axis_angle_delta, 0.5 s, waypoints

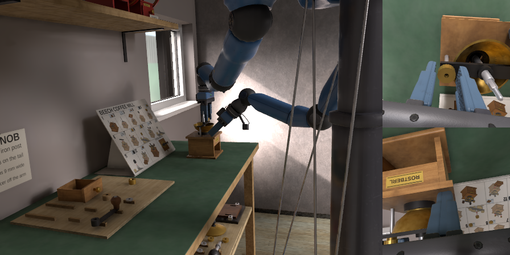R 597 157 919, 42 59 -69, -81 58 0, 0. L 718 136 968, 1 0 -100, -73 68 0, 31. Base. Camera -799 655 1219, 94 -27 -18, -29 -96 -6

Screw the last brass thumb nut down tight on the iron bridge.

right position: 0.0 0.0 -0.4; rotation: -0.58 0.81 0.02 0.5; gripper: 0.1
left position: 0.0 0.0 0.0; rotation: -0.01 -0.01 1.00 48.6
base: 0.0 0.0 0.0
